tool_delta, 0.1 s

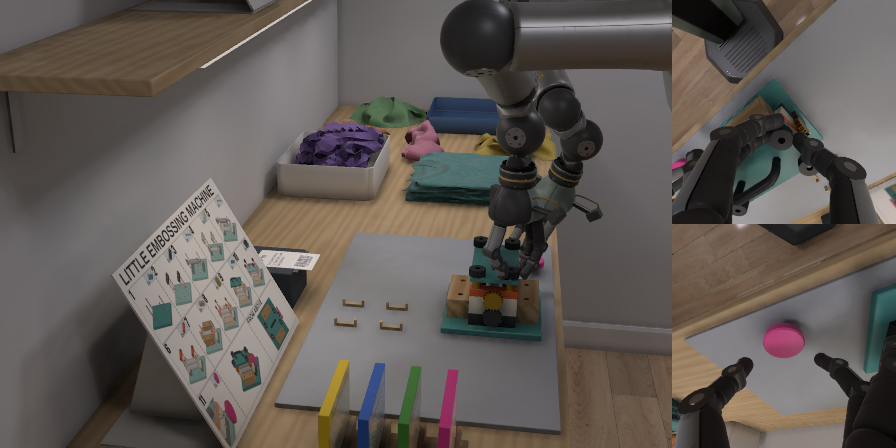R 379 697 1737, -30 94 17, -47 1 -88, 70, tips 0 -45 145, 23 103 129, 0 43 147, -23 101 131. L 288 633 1468, -1 100 0, -82 0 -57, 23, tips 0 18 144, 23 -9 144, 0 -22 147, -23 -96 135. Base. Camera 765, 0 35 94, 100 1 0

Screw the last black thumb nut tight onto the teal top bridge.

R500500500500500500501t500500500i500499500m500500500r500502498 L498500500500500558485t500490497i500502500m500511497r500507505 B500500500
